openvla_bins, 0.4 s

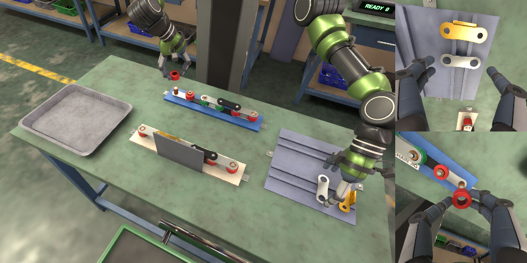R -85 -216 789, -2 62 78, -97 19 -18, 28, tips 0 -23 145, 12 22 147, -12 22 146. L 366 144 587, -1 61 79, -41 72 -56, 98, tips 0 58 146, 12 -57 147, -12 -57 147. Base. Camera 1439, 2 -62 -78

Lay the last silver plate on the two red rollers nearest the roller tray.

127 128 128 128 128 128 27 128 128 128 128 128 128 128 128 128 127 127 129 128 128 128 198 128 128 128 128 128 128 128 128 128 128 128 128
